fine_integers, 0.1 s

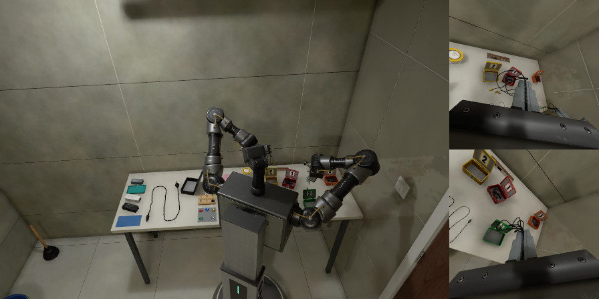R 534 -180 1108, 70 13 -70, 71 -24 66, 3. L 508 115 1198, 77 -24 -59, 11 -86 50, 2. Base. Camera -840 -342 2318, 68 39 -61, 47 -88 -4
53447,-17951,110822,20006,16548,9411,310,50824,11486,119818,24338,4481,11212,219,0,0,0

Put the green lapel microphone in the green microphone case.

53421,-17958,110834,20008,16550,9415,398,50815,11485,119827,24338,4482,11215,365,1,0,1
